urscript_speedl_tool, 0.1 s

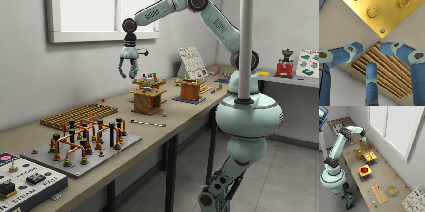R -143 266 1461, 1 100 0, -23 1 -97, 30, tips 0 -23 146, 19 11 147, -20 11 146. Base. Camera 1306, 1 28 96, 100 -5 0

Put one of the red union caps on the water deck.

speedl(in_tool([0.000, 0.000, 0.000, 0.00, 0.00, 0.00]), a=5)
rq_move(201)
set_thumb([0.000, 0.000, 0.000])
set_index([0.000, 0.000, 0.000])
set_middle([0.000, 0.000, 0.000])
set_base([0.012, -0.052, -0.01])
